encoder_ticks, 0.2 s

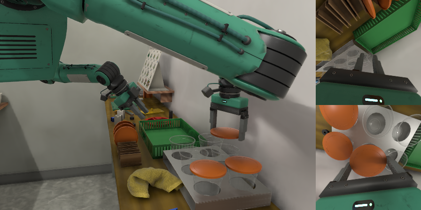R joints 64 26 -79 82 67 -85 46, 634 -118 172, 1 1 -100, -14 99 1, 102. L joints 23 51 -58 130 14 -69 11, 477 178 185, 61 -19 -77, 72 54 44, 26. Torso joints 818. Base. Camera 45 -685 452, 49 84 -23, 87 -50 0
2776,2347,1144,2984,2810,1084,2576,102,2306,2623,1385,3529,2203,1266,2168,26,818,0,0,2048

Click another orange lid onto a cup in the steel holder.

2776,2347,1144,2984,2810,1083,2577,92,2307,2618,1408,3525,2263,1204,2211,26,818,0,0,2048
